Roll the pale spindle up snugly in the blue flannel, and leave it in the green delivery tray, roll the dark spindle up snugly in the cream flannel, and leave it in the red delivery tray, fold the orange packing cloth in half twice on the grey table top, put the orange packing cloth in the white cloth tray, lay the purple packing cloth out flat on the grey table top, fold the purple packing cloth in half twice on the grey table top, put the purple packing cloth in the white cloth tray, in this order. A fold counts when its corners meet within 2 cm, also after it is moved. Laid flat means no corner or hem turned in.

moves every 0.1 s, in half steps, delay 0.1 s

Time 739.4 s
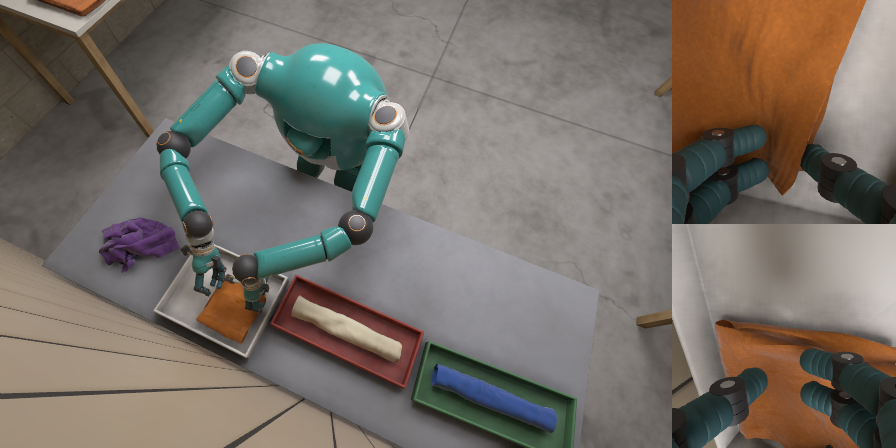C566 R411762315496587450537547580020t500481645i512518647m488518647e383718411 L448771309497600490526510596019t500518645i512481646m488483646e518710343

L502502501
L502500501
L502496501t500501500
L502492501i500501500
L500490500
L500488500
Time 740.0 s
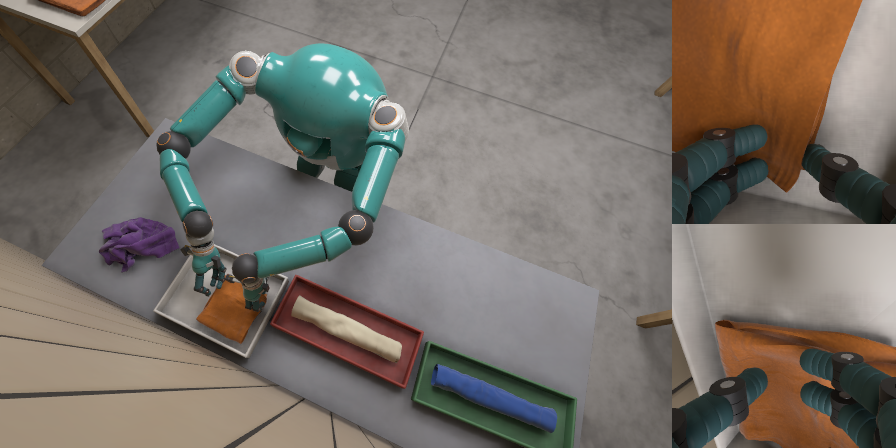C566 R411762315496587450537547580020t500481645i512518647m488518647e383718411 L448770309498600491526509596019t500519645i512482647m488483646e518710343

L500488500
L502488501t500502501i500498500m500497501
L502490501
L500494500m500498500
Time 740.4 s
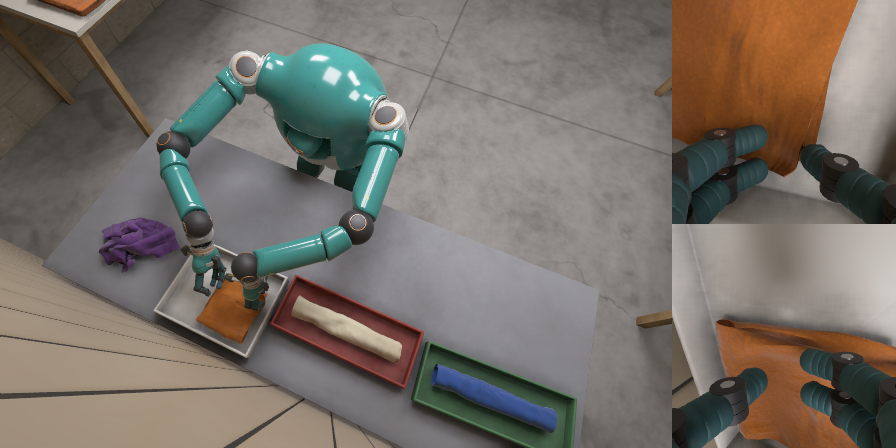C566 R411762315496587450537547580020t500481645i512518647m488518647e383718411 L448768309498600491526509596020t500519645i512482647m488483646e519708343

hold
L500500500
hold
L500500500t500501500m500499500
R500500500 L500500500500504500500
L499498502500508500500t500501500i500499500m500499500
